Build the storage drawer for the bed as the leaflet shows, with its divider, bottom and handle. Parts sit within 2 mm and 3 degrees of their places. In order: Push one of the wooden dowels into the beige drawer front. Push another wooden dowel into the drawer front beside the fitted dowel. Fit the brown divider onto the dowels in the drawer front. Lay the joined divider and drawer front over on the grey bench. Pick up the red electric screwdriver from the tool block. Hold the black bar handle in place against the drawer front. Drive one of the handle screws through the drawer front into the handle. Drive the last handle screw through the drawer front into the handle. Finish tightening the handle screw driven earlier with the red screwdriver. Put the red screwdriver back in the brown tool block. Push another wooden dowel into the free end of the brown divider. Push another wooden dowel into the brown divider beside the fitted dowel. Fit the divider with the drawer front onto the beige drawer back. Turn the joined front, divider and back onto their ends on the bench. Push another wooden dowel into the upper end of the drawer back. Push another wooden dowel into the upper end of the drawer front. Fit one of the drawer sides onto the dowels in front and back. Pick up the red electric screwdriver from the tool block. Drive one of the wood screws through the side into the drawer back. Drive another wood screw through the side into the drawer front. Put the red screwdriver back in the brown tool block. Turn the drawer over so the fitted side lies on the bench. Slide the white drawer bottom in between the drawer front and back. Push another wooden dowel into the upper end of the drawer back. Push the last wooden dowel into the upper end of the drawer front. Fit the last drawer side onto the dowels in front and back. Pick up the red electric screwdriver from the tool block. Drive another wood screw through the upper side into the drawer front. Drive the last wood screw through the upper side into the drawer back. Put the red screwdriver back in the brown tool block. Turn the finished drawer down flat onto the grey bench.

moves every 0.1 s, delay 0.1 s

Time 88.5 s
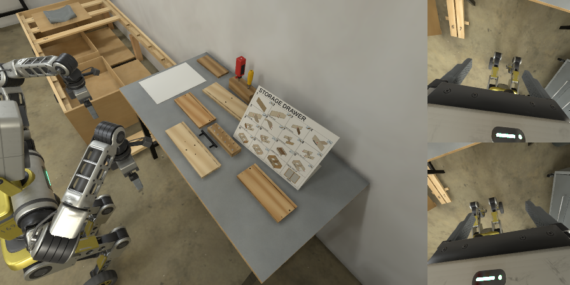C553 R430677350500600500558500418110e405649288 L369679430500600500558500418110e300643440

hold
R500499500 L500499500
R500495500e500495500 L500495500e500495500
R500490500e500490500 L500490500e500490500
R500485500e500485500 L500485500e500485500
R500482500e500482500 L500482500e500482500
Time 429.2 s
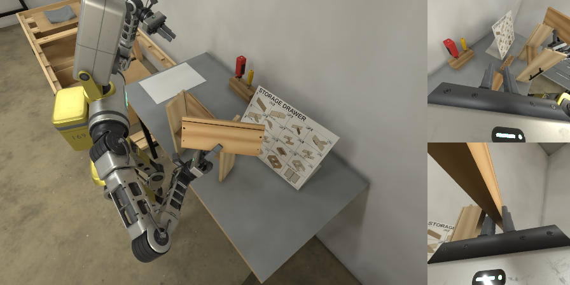C553 R507657374567433530505463407015e456666292 L452647511577546456451500413020e377685525

R517458511508474515500
R516463510508475518500
R515469510508476520500
R513474510507477522500
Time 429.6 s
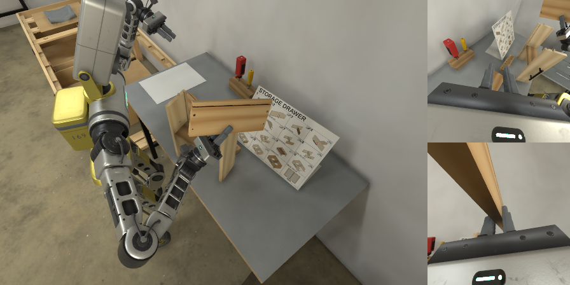C553 R514641379568445549546480414015e451654287 L452647511577546456451500413020e377685525

R512479510507478523500
R510482510507479524500
R509486511507480525500
R507489512506480525500
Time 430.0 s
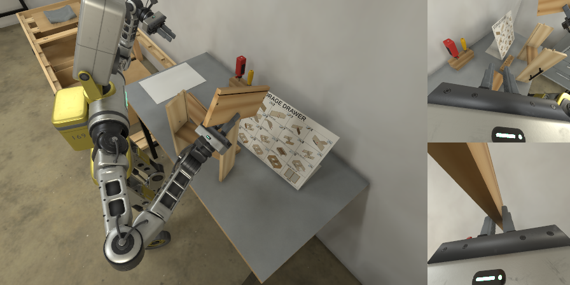C553 R518633384565463566573509433015e446649285 L452647511577546456451500413020e377685525

R505491513506481525500
R503493514506482526500
R501495515505482526500
R500497516505482525500
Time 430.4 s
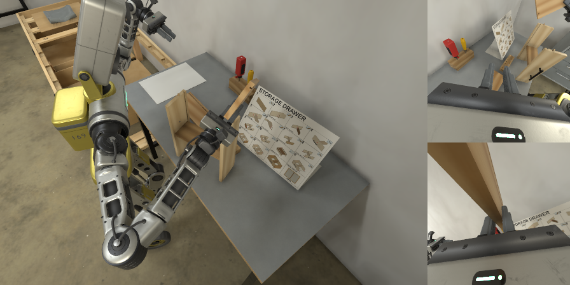C553 R519630390555481581579544457015e448649286 L452647511577546456451500413020e377685525

R499498516504484524500
R498499516504485523500
R497500516503486522500
R496502517503486523500
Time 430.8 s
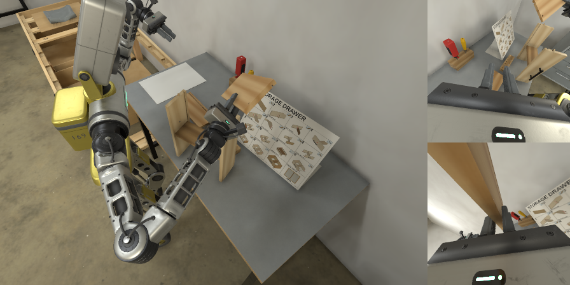C553 R518630396541492591568569475015e453649288 L452647511577546456451500413020e377685525

R495501518503485524500
R494502518503484525500
R494504519503484526500
R493506519503484526500
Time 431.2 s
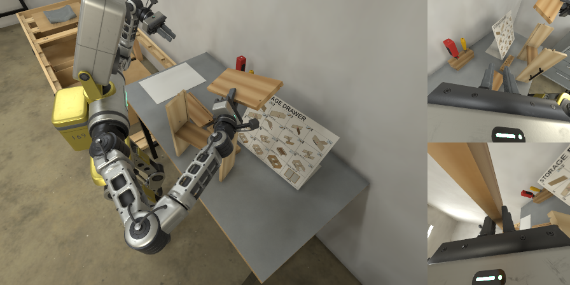C553 R516632404517501599538592493015e463640294 L452647511577546456451500413020e377685525

R493508518502484526500
R494509516501485524500
R496507511501489518500
R497505507501493512500
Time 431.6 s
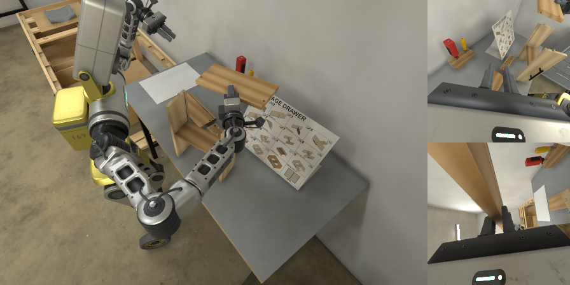C553 R513636411495501600505600499015e470633301 L452647511577546456451500413020e377685525

hold
R499500501500499502500
hold
hold
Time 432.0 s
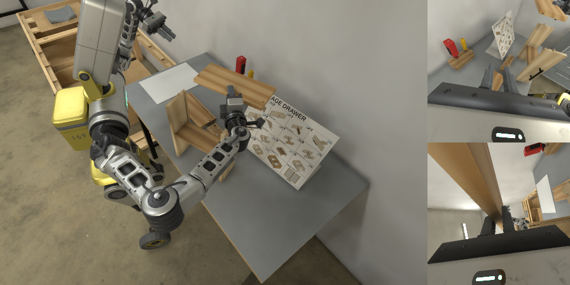C553 R513636412492501600499600499015e471631302 L452647511577546456451500413020e377685525

B499500500
B491500500
B476500500
L497499499 B460500500
